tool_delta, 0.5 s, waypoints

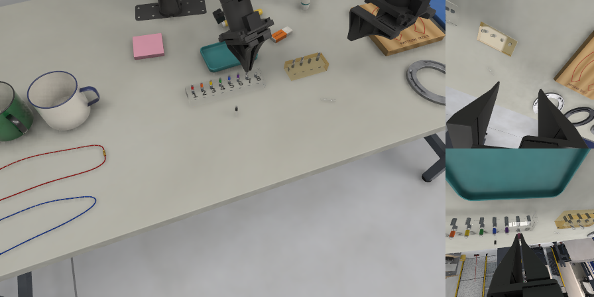R 48 555 546, 34 80 -49, 82 -1 57, 5. L 294 479 579, 0 100 -6, 82 3 57, 75. Camera 607, -1 86 51, 100 1 0

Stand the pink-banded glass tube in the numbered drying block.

R502500503500501500497 L500500500
